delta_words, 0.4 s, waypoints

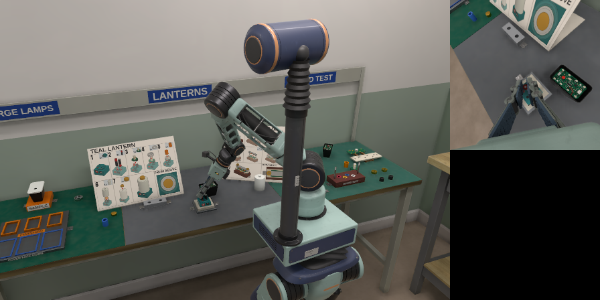R -125 832 1330, -54 84 7, 13 0 99, 11. Base. Camera 907, -1 42 91, 100 2 0

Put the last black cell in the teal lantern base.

R down 10 close 11
